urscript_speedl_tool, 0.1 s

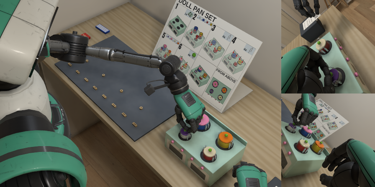R 273 892 536, 4 86 50, 7 -50 86, 12, tips 15 33 124, 21 60 125, 4 61 125, -12 61 122, -28 63 109. L 150 921 742, 1 100 -1, -64 1 76, 0, tips 18 -39 105, 20 -51 106, 6 -44 68, -10 -41 61, -21 -40 55. Base. Camera 1029, 0 71 70, 100 0 0

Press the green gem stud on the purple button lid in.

speedl(in_tool([0.000, 0.000, 0.000, 0.00, 0.00, 0.00]), a=5) # right
rq_move(223) # right
set_thumb([0.000, 0.000, 0.000]) # right
set_index([0.000, 0.000, 0.000]) # right
set_middle([0.000, 0.000, 0.000]) # right
set_ring([0.000, 0.000, 0.000]) # right
set_little([0.000, 0.000, 0.000]) # right
speedl(in_tool([-0.017, 0.004, -0.090, 0.00, 0.00, 0.00]), a=5) # left
rq_move(254) # left
set_thumb([0.000, 0.000, 0.000]) # left
set_index([0.000, 0.000, 0.000]) # left
set_middle([0.000, 0.000, 0.000]) # left
set_ring([0.000, 0.000, 0.000]) # left
set_little([0.000, 0.000, 0.000]) # left
set_base([0.000, 0.000, 0.00])
